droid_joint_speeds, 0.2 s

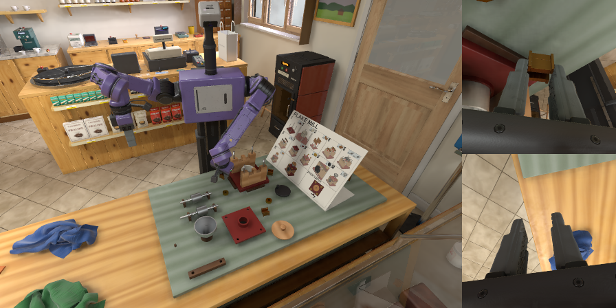R joints 151 58 43 95 79 118 -118, 482 -361 324, 0 0 -100, 97 24 0, 30. L joints 111 -7 42 69 -1 -92 -148, 451 -6 73, -42 10 -90, -62 -76 21, 27. Torso joints 793. Base. Camera 1300 -118 816, -79 14 -59, 18 98 -1

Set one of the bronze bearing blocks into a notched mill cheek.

[-0.02, -0.01, 0.00, -0.02, 0.01, -0.01, -0.01, 0.68, 0.55, 0.21, -0.07, 0.47, 0.22, 0.41, 0.95, 1.00, 0.000, 0.000, 0.000, 0.00]
